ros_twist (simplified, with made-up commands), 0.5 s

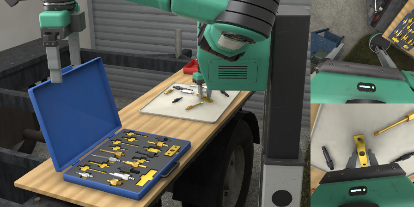R 167 -692 21, 0 0 -100, 82 57 0, 36. L 389 558 551, 0 0 -100, 0 -100 0, 110. Base. Camera 64 1437 827, 15 -92 -37, -99 -15 -4

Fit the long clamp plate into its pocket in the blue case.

right_twist: {linear: {x: 0.000, y: 0.001, z: 0.001}, angular: {x: 0.00, y: 0.00, z: 0.00}}
right_gripper: {position: 0.000}
left_twist: {linear: {x: -0.001, y: 0.001, z: 0.000}, angular: {x: 0.00, y: 0.00, z: 0.00}}
left_gripper: {position: 0.110}
cmd_vel: {linear: {x: 0.000, y: 0.000}, angular: {z: 0.000}}
